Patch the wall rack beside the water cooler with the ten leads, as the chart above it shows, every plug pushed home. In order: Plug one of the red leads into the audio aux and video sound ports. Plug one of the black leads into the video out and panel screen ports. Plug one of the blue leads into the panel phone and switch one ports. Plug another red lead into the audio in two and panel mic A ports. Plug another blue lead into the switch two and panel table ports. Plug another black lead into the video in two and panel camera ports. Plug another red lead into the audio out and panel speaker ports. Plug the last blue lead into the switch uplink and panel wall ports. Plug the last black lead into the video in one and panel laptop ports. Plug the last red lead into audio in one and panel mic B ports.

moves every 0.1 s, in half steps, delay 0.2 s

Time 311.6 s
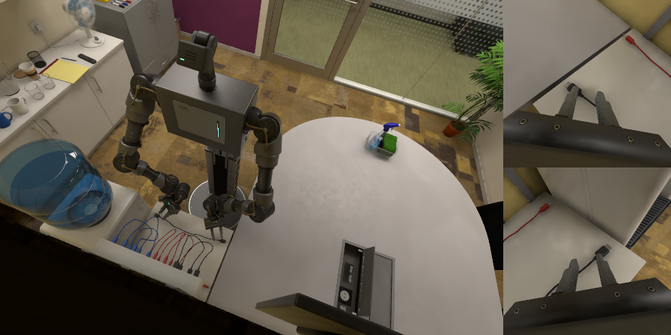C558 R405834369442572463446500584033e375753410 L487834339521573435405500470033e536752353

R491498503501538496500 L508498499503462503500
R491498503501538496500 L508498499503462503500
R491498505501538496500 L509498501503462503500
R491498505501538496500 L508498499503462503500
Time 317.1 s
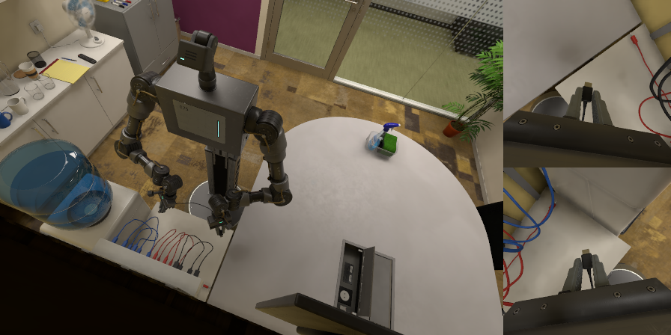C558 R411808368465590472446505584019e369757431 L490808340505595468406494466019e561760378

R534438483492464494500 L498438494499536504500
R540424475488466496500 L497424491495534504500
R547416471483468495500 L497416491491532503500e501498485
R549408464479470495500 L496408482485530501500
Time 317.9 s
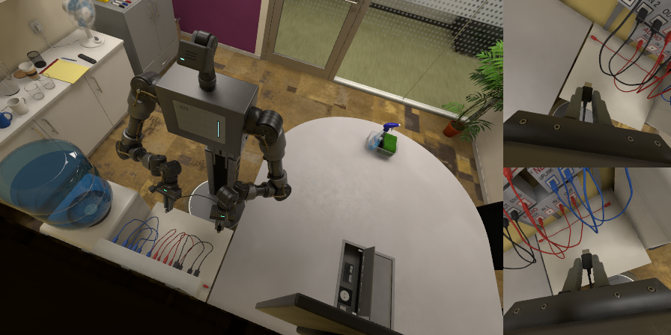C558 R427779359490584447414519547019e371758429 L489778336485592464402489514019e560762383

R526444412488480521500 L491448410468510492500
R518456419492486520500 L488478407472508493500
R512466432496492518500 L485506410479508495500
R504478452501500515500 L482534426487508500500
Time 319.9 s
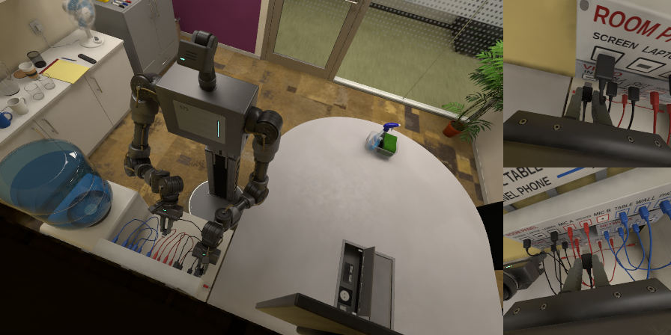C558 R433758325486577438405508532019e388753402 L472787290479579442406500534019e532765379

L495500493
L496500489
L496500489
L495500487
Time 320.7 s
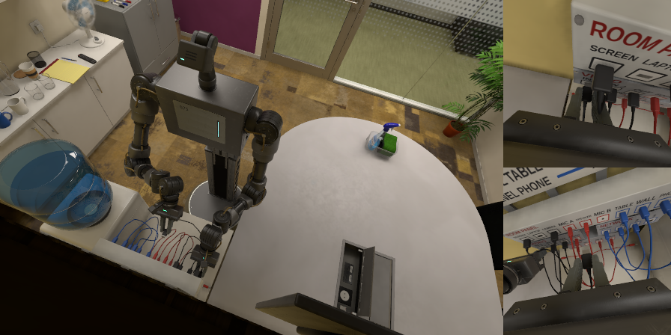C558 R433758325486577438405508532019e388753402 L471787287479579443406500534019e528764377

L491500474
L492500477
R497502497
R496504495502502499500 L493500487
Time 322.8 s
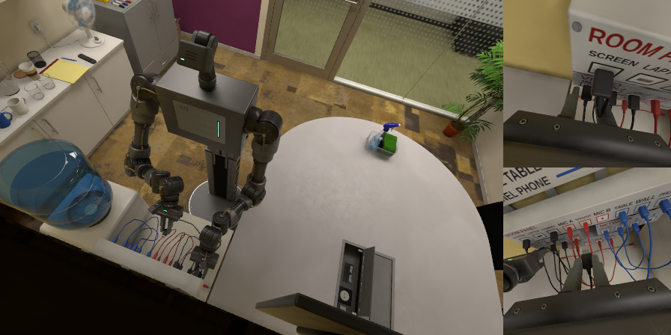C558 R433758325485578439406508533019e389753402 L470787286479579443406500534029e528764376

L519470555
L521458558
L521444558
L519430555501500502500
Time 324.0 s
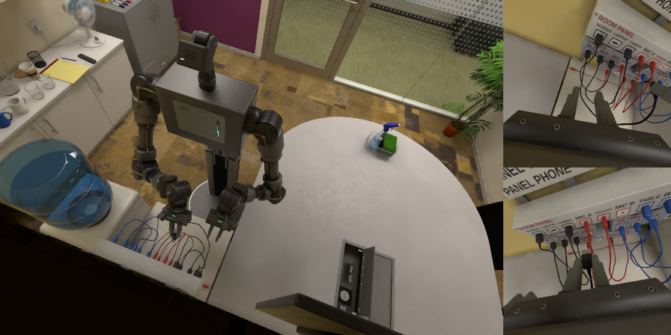C558 R446758319490580441405509528019e398752397 L483764322468580449406480526029e553763380

R549524436501502504500 L531582557517480500500
R524534430499508509500 L529590539516480486500
R507538430496510512500 L526592520515482476500
R497534437495508510500 L525590506515484471500
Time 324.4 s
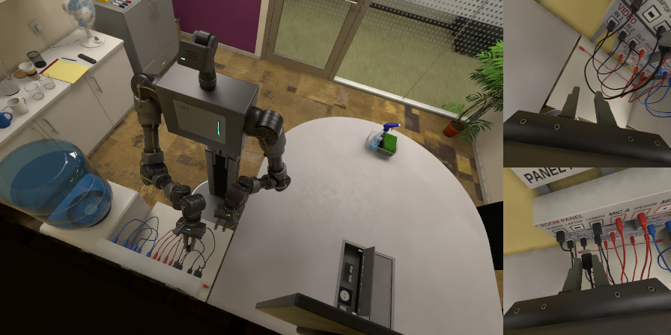C558 R460762307489582444404507528019e411746389 L490779336471585456404472509029e561764398

R493526451496506508500 L522586503515484471500
R494516470498504505500 L518576504513486472500
R496504489497502503500 L517564505513488476500
R497500499 L515552505510490481500
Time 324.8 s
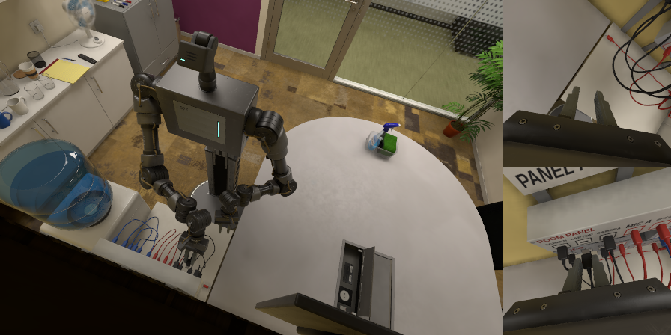C558 R460769295480579443406501534019e415738381 L495798337494593463400492495029e567761391

L510540505508492487500
L508526499506494492500
hold
hold
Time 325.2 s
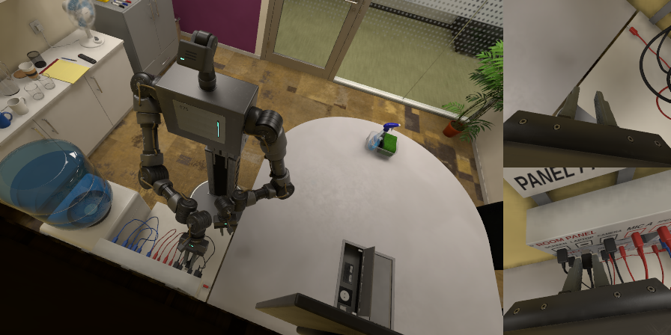C558 R459769295479579442406500534019e415737380 L498808338509595469401505488029e564761386

L499500503500500500500
hold
hold
R499500496
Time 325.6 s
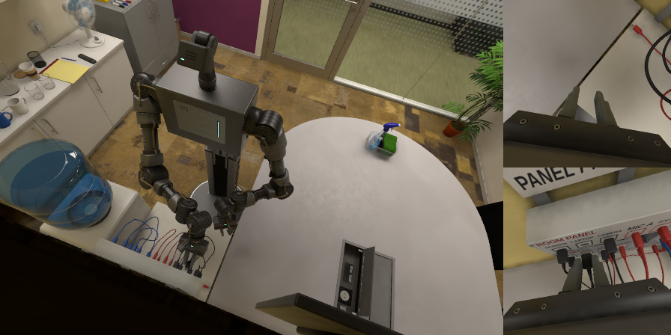C558 R459769295479579442406500534019e415737380 L498809338509595470401506487029e563762386

R495500493
R495500491 L500498500
R496500489
R495500487
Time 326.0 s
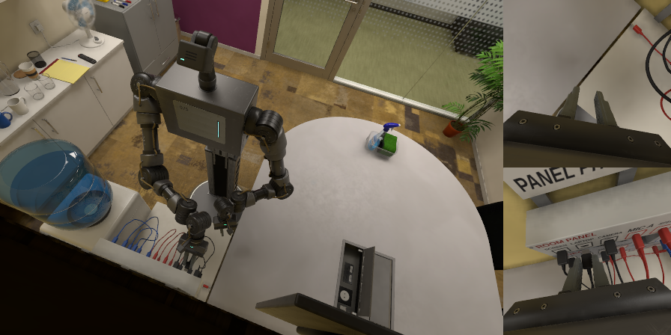C558 R459769294479579442406500534019e415737379 L498809338509595470401506487029e563762386

R495498485
R492500484
R493500479
R489502476498502501500
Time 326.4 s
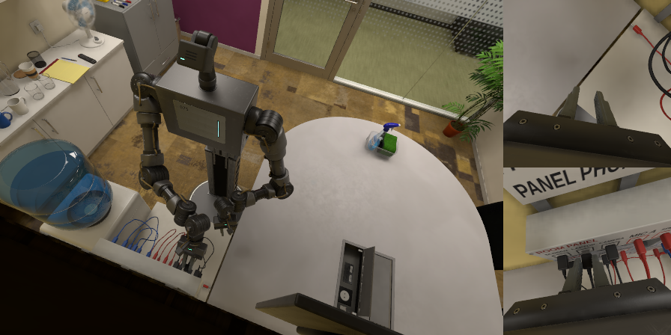C558 R458769291479579442406500534019e416736379 L498808338509595470401506487029e563762386

R488502472
R491502480496500501500
hold
R493502487
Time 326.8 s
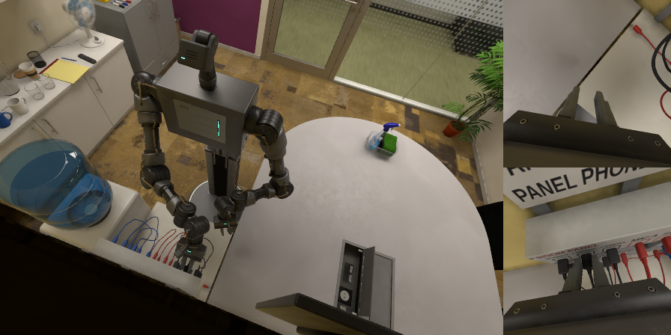C558 R458769290479580443406499534019e417735378 L498808339509595470401506487029e563762386

R498502494
R499502498
R499500503
R499500503
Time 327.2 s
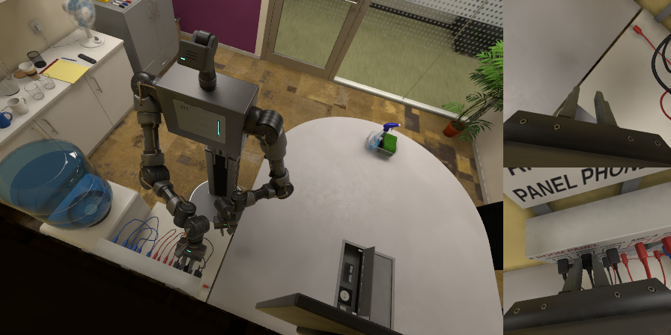C558 R458769290479579442406500534019e417735378 L498808338509595470401506487029e563762386

hold
hold
hold
R499500503500502500510
hold
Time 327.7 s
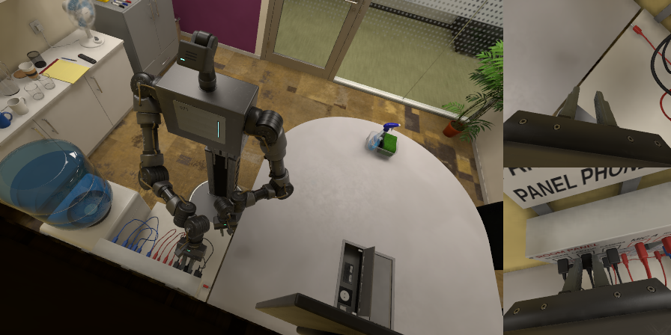C558 R458769290479578441406500534019e416735378 L498808338509595470401506487029e563762386

hold
hold
R501498504
R505486513
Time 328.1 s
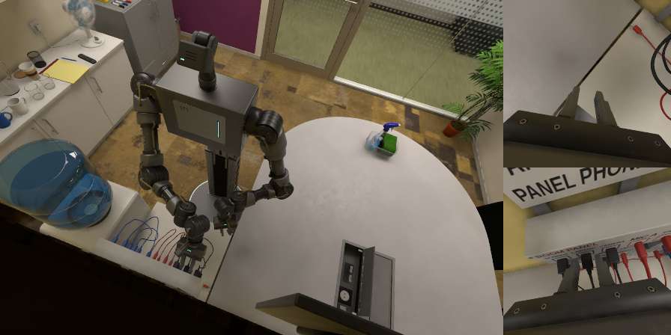C558 R457769290479578441406500534029e416735378 L498808338509595470401506487029e563762386

R509472526
R508466546499498498500
R502468565497496499500
R495472582497496497500
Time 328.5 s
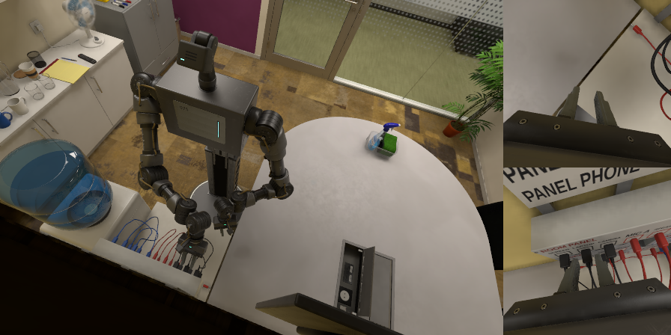C558 R459765294479578441406500534029e415736379 L498809338509595470401506487029e563762386

R492476596498496494500
R490492603499498490500
R487508607499500485500
R484524605501502480500
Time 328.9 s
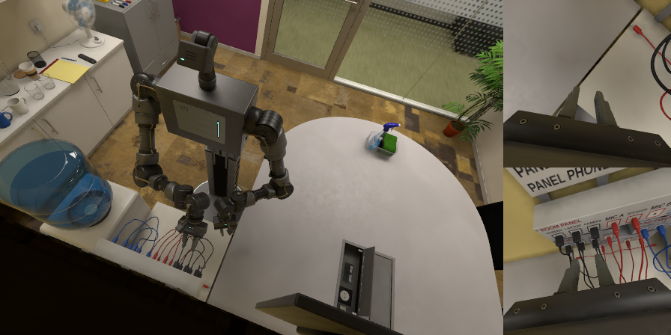C558 R458759312484578439405504531029e407742384 L498808338509595470401506487029e563762386

R481534600503504480500
R476542600503506480500
R470546596504508482500
R461554586505512485500
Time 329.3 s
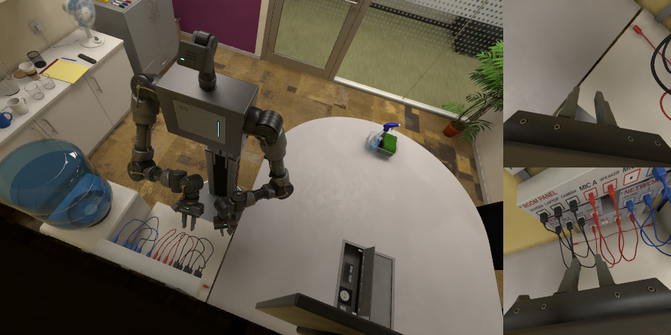C558 R455765333493579440407517533029e396751396 L498808338509595470401506487029e563762386

R449560578507516489471 L500500500500500500471
R437564567508522493500
R431568556509528497500 L497502499499500498500
R424572548511532500500 L491508499497496497500
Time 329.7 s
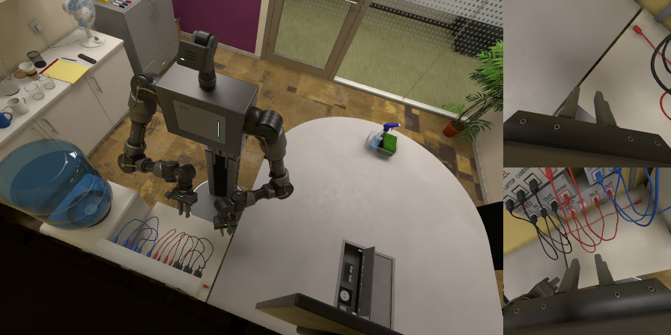C558 R446776351496582443413525542026e381754408 L498808338509595470401506487020e563762386

R421572541511532502500 L486516496492490494500
R421574535510534505500 L481524494486484490500
R425576529510534509500 L476532492481482490500
R434576517507532514500 L469538490478486491500
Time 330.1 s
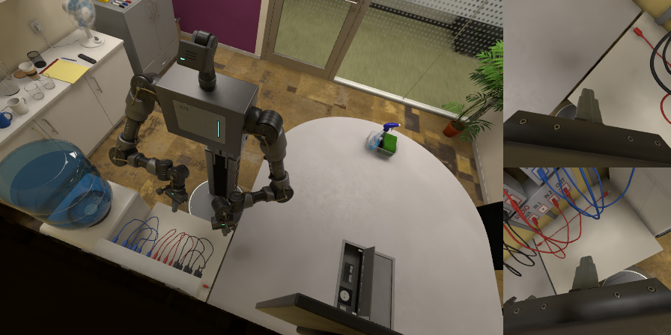C558 R430791361483586451425521563000e369753417 L496811338514593466402508482000e563761381

R443576508505528520500 L464542489472492493500
R449578499503522527500 L469538490471504497500
R454580495501512527500 L476534492473514503500
R462576494498500524500 L483528495479518507500
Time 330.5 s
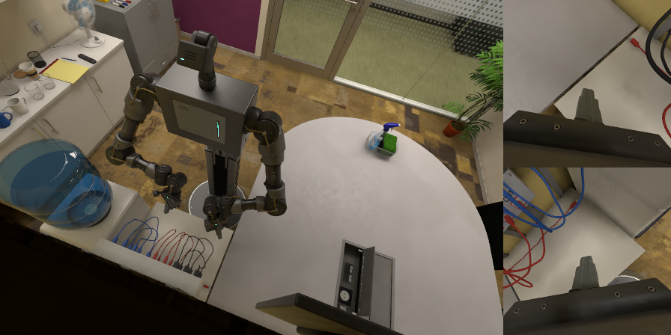C558 R416807364464584461439510578000e366751418 L489819336523584451404510473000e554755362

R471564496496488518500 L488522496484516508500
R477550495496484514500 L491516499487512507500
R482534496497488510500 L493510498491510505500
R491518499 L496506499
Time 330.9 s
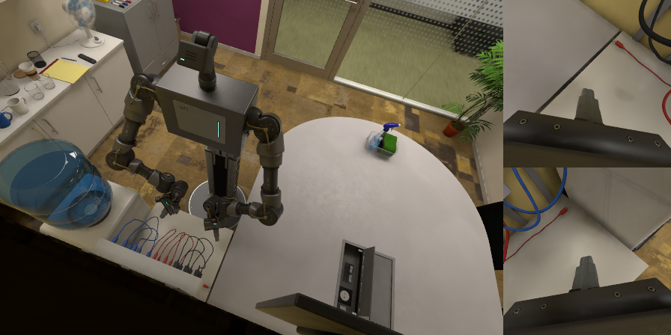C558 R408822363451576458436501577000e368749410 L486825334513576436402502483000e545747348

R498506501500498500500
L501500502500500500500
hold
hold
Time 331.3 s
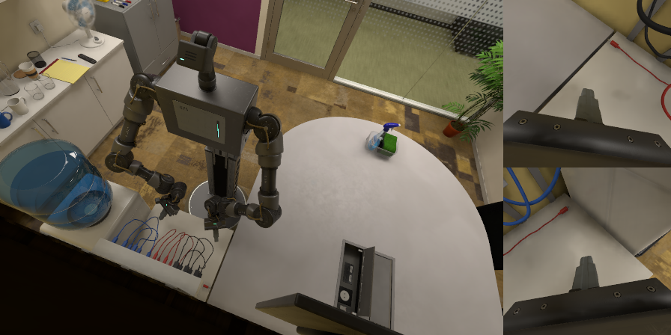C558 R407826362450574455433500575000e369748407 L485826334509575434401500486000e541745344

R500500500
hold
hold
R502508499e502508499 L500510500e500510500
R500522500e502522499 L500522500e500522500
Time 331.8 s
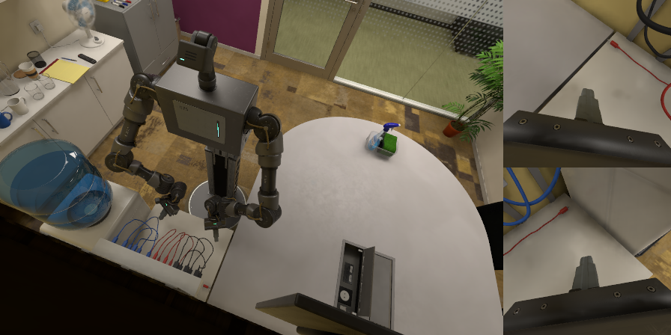C558 R407826362450574455433500575000e369748407 L485826334509574434401500486000e541745344

R500528500e500528500 L500528500e500530500
R500520500e498522501 L500520500e500522500
R500508500
hold
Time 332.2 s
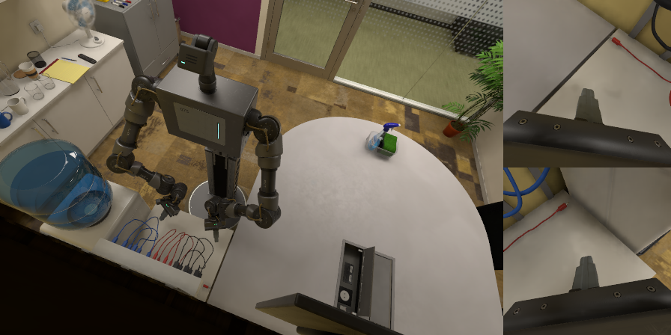C558 R407829362450574455433500575000e369751407 L485829334509574434401500486000e541748344

hold
hold
hold
R495502485 L495502485500508500500
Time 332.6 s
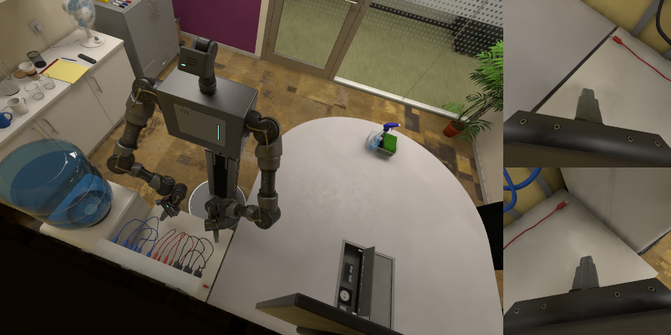C558 R407830362450574455433500574000e369752407 L485830334509574434401500486000e541750344

R489504468499500503500 L489504468498516501500
R483506453 L483504453496524499500
R480506443497498503500 L480506443496530499500
R476506434497498503500 L476506434496534501500e478452455
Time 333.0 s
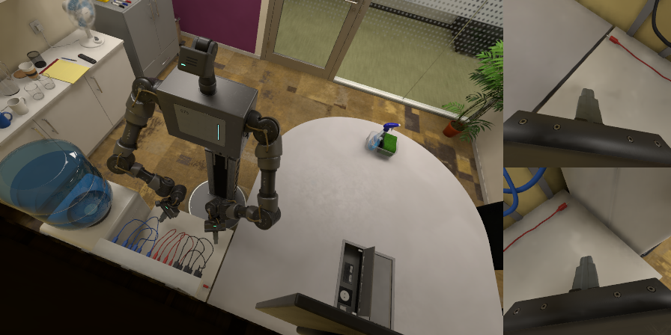C558 R406831359450574455433500575000e369752406 L484831331506574433400500491000e541748342

R474508427497500503500 L471508425496536501500e473448454
R470508417497500503500 L467508414498532501500e475458464
R467510408 L466508404498524501500e479470476
R467508401 L463508396498516501500e476484487
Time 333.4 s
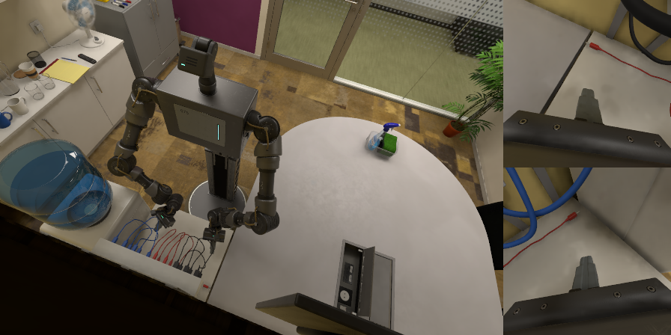C558 R401832346448572454433500574000e372751403 L479832317489571431401500515000e536739333

R466508406 L462510399e471496497
R468508410 L464508400e465502502
R470508415 L468506410e460504506
R474508427 L472506423e458506508
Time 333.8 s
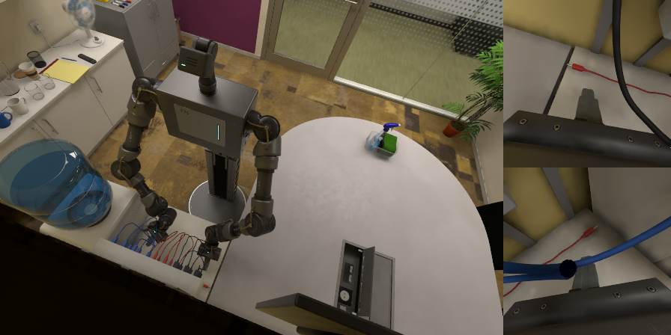C558 R394834326447571453433499574000e378750397 L472835296481570432404500527000e530735330

R479508442 L477510442
R487516464 L488518466
R495524487 L496524489
R502522512 L505522513
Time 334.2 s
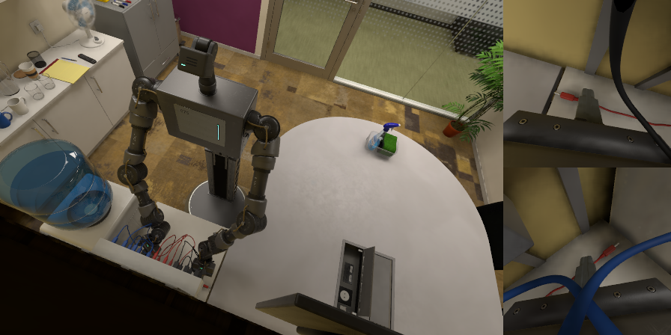C558 R388837311447570452432500574000e389748389 L466837280481570432404500527000e522736332

R512514534 L511512532
R519506553 L519506555
R524502566 L525502570e535496492
R527500575 L529500581e535494492
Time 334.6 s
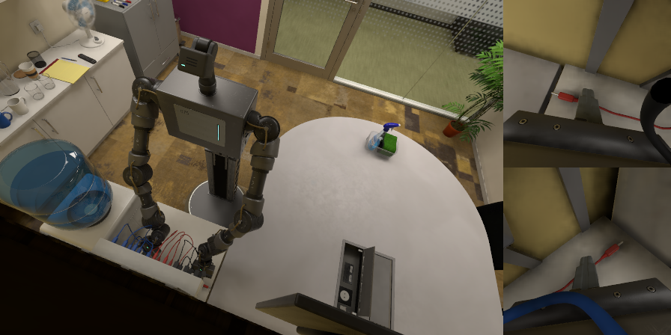C558 R388841311448571453433500574000e392750390 L466841281481571432404500527000e521740335

R529502581 L532500584e535498496
R529502581 L531502587500498500500e529504503
R530502583 L533502586500494500500e522510507
R531500587 L531502587500488500500e517516513
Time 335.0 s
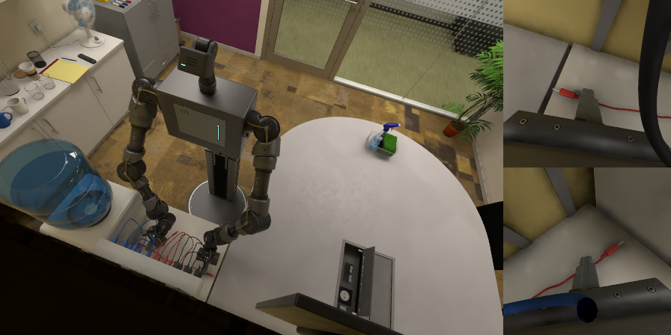C558 R394841326448571453433500574000e382752397 L472841297481571432404500527000e528739333

R529500587 L531502587500482500500e513522519
R531502587 L530500583500476500500e509528526
R528502585 L529500581500472500500e508534533
R529500581 L528502577500468500500e505538537
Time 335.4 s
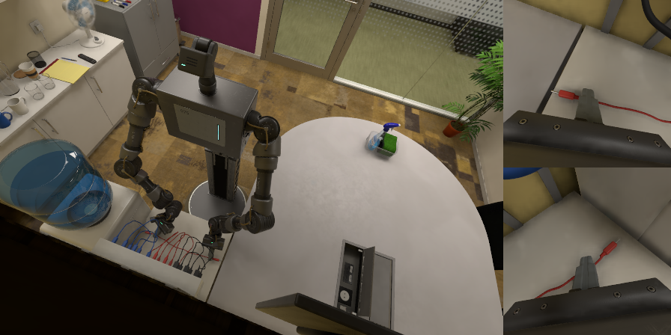C558 R400841344448571453433500574000e377754403 L478841315486571431402500519000e532742336

R528500577 L527502575500468500500
R528500573 L524500568500470500500
R523494564500500500525 L521494560500474500525
R513474538500502500500 L514476533499480498500
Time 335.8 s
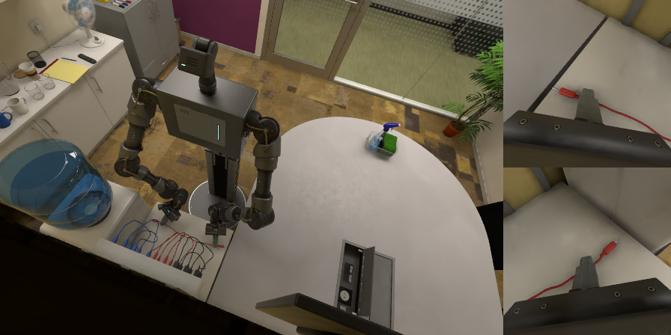C558 R406841361448571452433500574000e376755405 L484841331501571429400500498000e533749343

R501458510500508500500 L505458509500486500500
R491468499502516499500 L505468496503482501500
R485490499503524497500 L507490495504474501500
R482500504505530496500 L510500499506466500500
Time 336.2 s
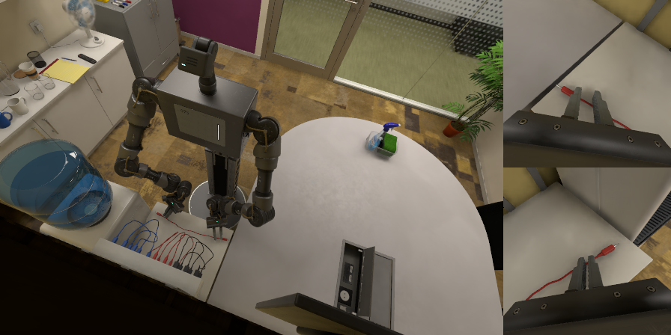C558 R409836370447571453434500575013e375754404 L487836339512571431401500483025e535752346

R484500508504532494500 L512500498505464502500
R484502508502532495500 L513502500505464502500
R481502507502534495500 L512502498505464502500
R482502504502532495500 L510502499505464502500
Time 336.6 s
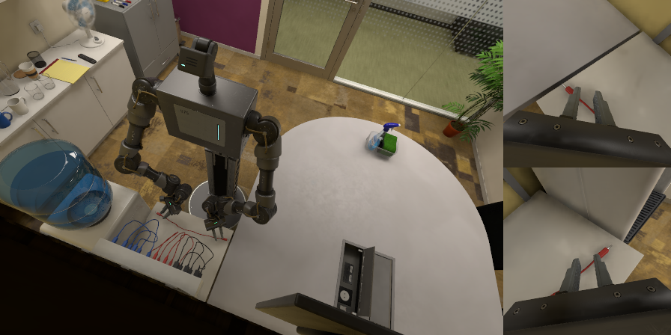C558 R406835370442574467450500587025e374758411 L489835338526574438408500462025e539757353

R482502504502530495500 L510502499504464505500
R485502505501528496500 L511502500504466505500
R489500506501526496500 L509500501503472503500
R491500503501520496500 L506500500503480501500
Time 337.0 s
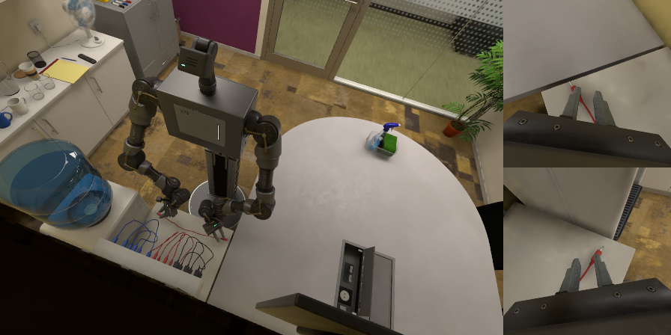C558 R402835371439577483472499596025e376761417 L491835338539577450421500438025e540761360

R492500503499514498500 L504500501503484501500
L504500499
R498500501500502500500
hold
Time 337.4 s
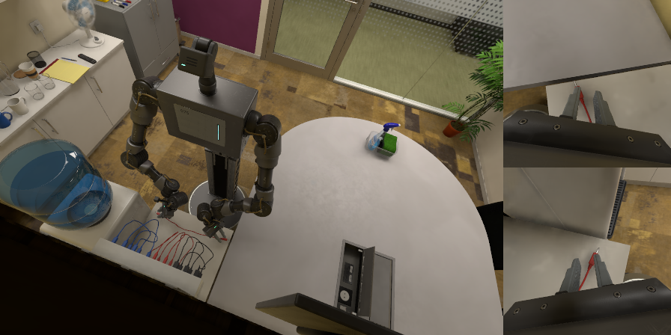C558 R400835372439579492487500599025e378763420 L493835338546579459433500426025e539763364

R500500500
hold
R500496500 L499496498
R500484500e499484504 L500484500e500484500
R500474500e501472504 L500474500e499472503
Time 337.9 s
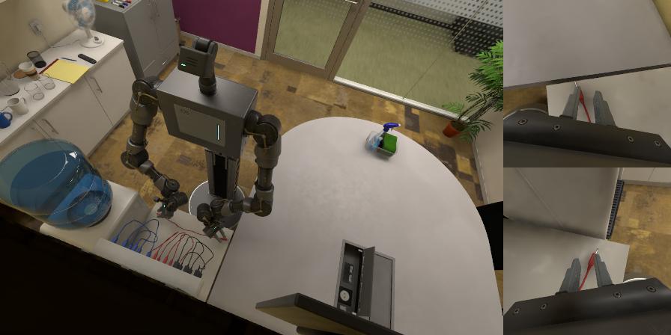C558 R400835372439579493488499599025e378763420 L493835338546579459433500425025e539764364

R500474500e503472501 L500474500e499470503
R500486500e500486500 Le498486501
hold
R500500500
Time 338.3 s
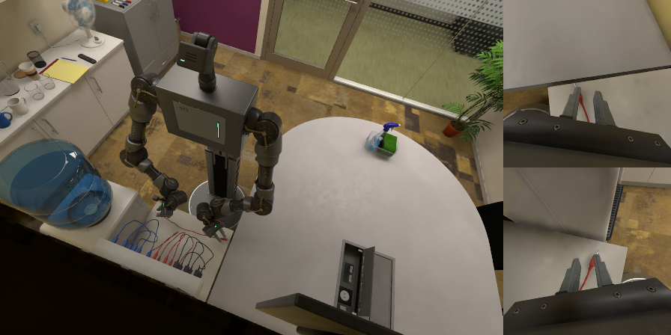C558 R400831372439579493488500599025e378759421 L493831338546579459433500425025e539759364

hold
L500498500
hold
R500500500500504500500 L501500502500496500500
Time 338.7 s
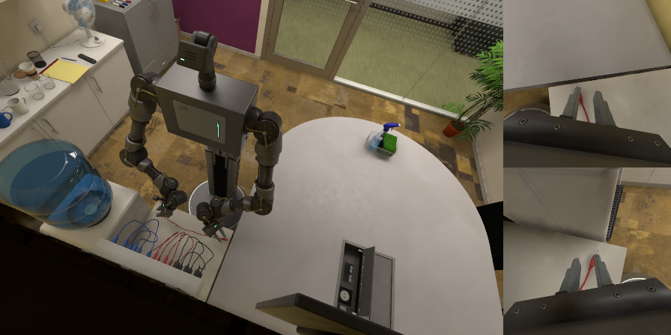C558 R400831372439579493488499599025e378758421 L493831338546579459433500425025e539759364

R500504500500512500500 L503504501500490500500
R499508503500520500500 L503508503500482500500
R498510505500526500500 L504510505500476500500
R498510507500532500500 L505510507498472501500
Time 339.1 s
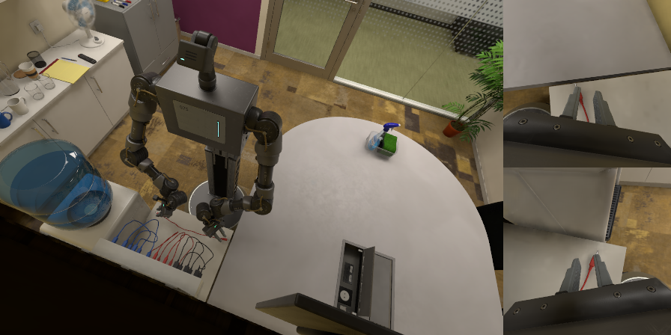C558 R400831372439579495492500600025e379759421 L493831338547579461436500423025e538759365

R498512505498534501500 L506510504498470501500
R499512504498536501500 L506512504500468500500
R498514505500536500500 L506512506500468500500
R498512505500534500500 L505512507500470500500
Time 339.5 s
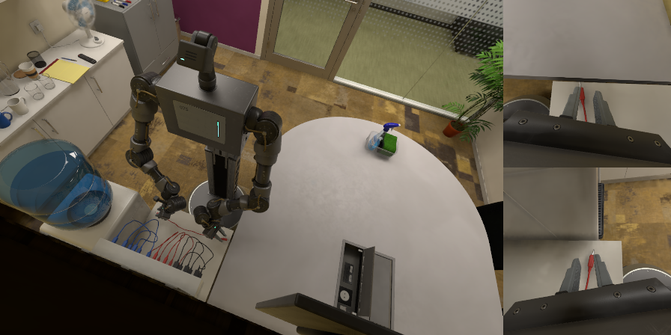C558 R399833373439579508513500599025e385761421 L494833339554579470452500412025e534761368

R498510507500532500500 L506512504499472498500
R498512507500528500500 L503512503500474500500
R499516503500522500500 L503514503500482500500
R498518501498514501500 L503518501500488500500
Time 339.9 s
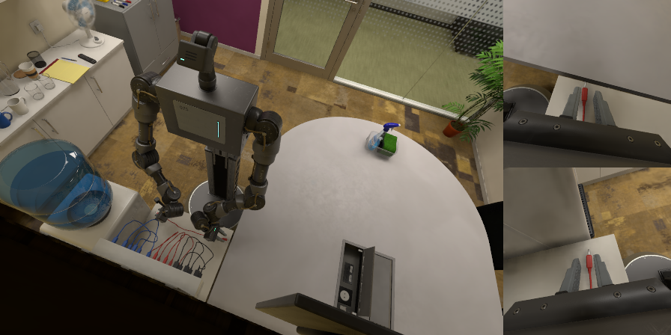C558 R399836374443579523538500593025e392762420 L495836340559579483472500404025e529762372

R502522499 L502522499
R500520500 L498520501
R500512500
R500502500500500500500
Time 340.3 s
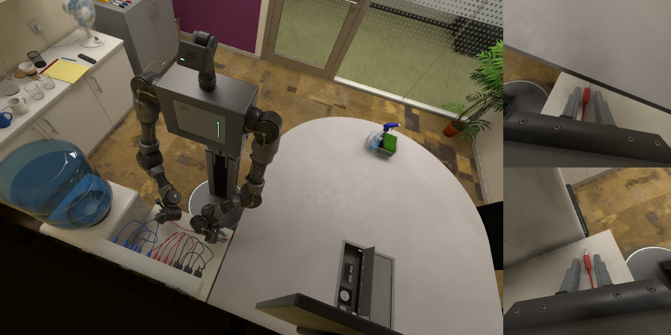C558 R399840375446579529548501588025e397763420 L496840340561579489482500402025e525763374

L500500500
hold
R500500500500500500475 L500500500500500500475
L500500500
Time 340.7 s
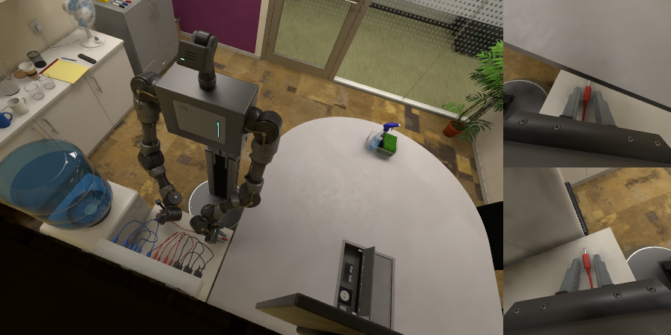C558 R399841375446579529548500588025e398763419 L496841340561579489482500402025e524763375

hold
hold
hold
hold
